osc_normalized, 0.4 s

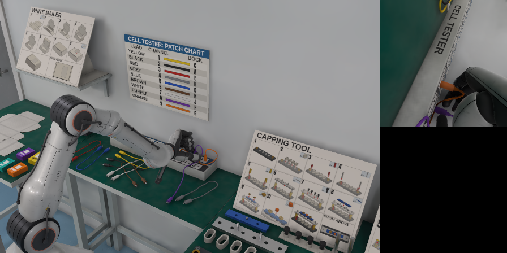R 740 -306 63, 59 -70 -41, 76 65 0, 7, tips 25 46 155, 25 88 157, 8 62 106, -14 57 94, -31 56 83. Base. Camera -620 -691 983, 83 26 -49, 29 -96 -1

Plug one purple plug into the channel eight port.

[0.006, -0.009, 0.005, 0.000, 0.000, 0.000, 0.90, 0.000, 0.000, 0.000, 0.000, 0.000, 0.000, 0.000, 0.000, 0.000, 0.000, 0.000, 0.000, 0.006, -0.007, 0.008, 0.000, 0.000, 0.000]
